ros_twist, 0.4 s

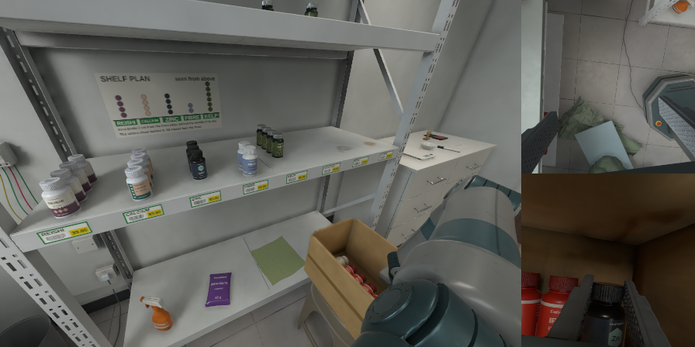R 94 -773 275, -20 -23 -95, -96 26 14, 38. L 503 549 1105, 0 0 -100, 0 -100 0, 128. Base. Head -40 28. Camera 122 -60 1107, 68 -57 -46, -64 -77 0

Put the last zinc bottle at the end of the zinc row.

right_twist: {linear: {x: 0.000, y: -0.001, z: 0.009}, angular: {x: 0.00, y: 0.00, z: 0.00}}
right_gripper: {position: 0.028}
left_twist: {linear: {x: 0.000, y: 0.000, z: 0.000}, angular: {x: 0.00, y: 0.00, z: 0.00}}
left_gripper: {position: 0.128}
cmd_vel: {linear: {x: 0.000, y: 0.000}, angular: {z: 0.000}}
head: {pan: 0.00, tilt: 0.00}
